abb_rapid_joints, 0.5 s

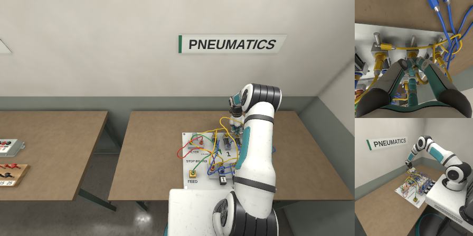R joints 16 61 78 -23 55 135, 598 -233 83, -26 -26 -93, -65 -66 37, 8, tips 0 -4 147, 8 2 148, 9 14 143, -13 10 145, -9 -1 146. Torso joints 842. Base. Camera 21 188 933, 64 0 -77, 0 -100 0
MoveAbsJ [15.6,61.1,77.5,-23.3,54.5,134.6], vmax, fine, tool0;
g_MoveTo 8.4;
Set_thumb [0.0,-4.0,147.2];
Set_index [7.7,2.4,147.9];
Set_middle [8.5,13.7,143.4];
Set_ring [-13.2,9.9,145.0];
Set_little [-9.1,-1.1,145.9];
Set_torso [841.9];
Set_base [0.0,0.0,0.0];

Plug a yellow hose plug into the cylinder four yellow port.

MoveAbsJ [16.2,64.5,75.3,-23.5,54.3,134.3], vmax, fine, tool0;
g_MoveTo 46.0;
Set_thumb [0.0,34.9,108.5];
Set_index [-44.1,14.1,86.9];
Set_middle [-15.6,-21.5,100.9];
Set_ring [18.7,-25.2,95.8];
Set_little [37.3,10.8,90.2];
Set_torso [840.8];
Set_base [-0.1,0.0,0.0];
